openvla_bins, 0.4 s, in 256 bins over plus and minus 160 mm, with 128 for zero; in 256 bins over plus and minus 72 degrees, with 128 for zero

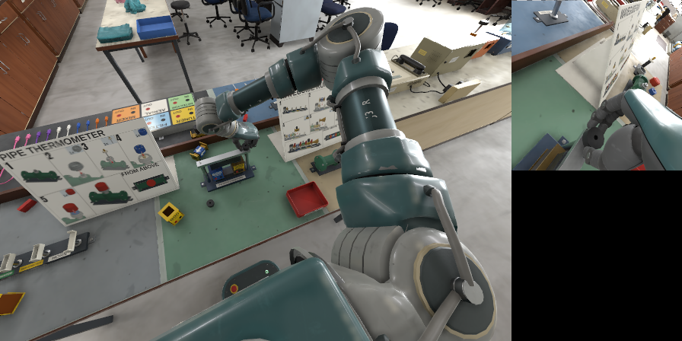R -38 -92 637, 1 54 84, 83 -47 29, 21, tips 14 28 124, 24 64 125, 6 65 126, -10 43 56, -22 42 51. Base. Head -24 57. Camera 657, 0 -54 -84

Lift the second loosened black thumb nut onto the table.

128 128 128 128 84 59 17 128 128 128 128 128 128 128 128 128 128 128 128 128 128 128 128 128 128 128 128
